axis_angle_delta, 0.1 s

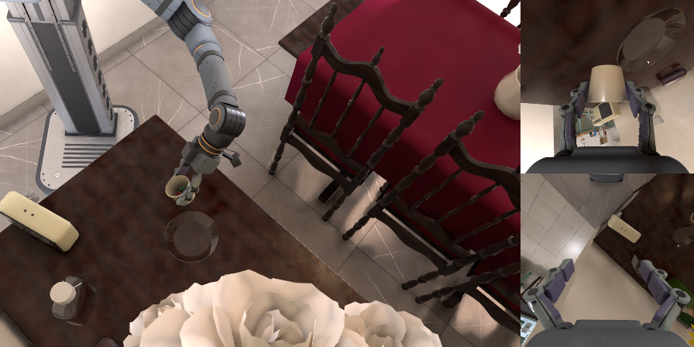R 608 21 408, 0 0 -100, 0 100 0, 106. L 545 436 87, 36 -46 -81, 93 22 29, 61. Camera 965 471 1051, -43 15 -89, 6 99 14

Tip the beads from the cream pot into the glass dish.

right position: 0.0 0.0 0.0; rotation: -0.08 0.99 -0.10 0.1
left position: 5.3 3.2 0.3; rotation: 0.84 -0.34 0.43 9.4; gripper: 5.1
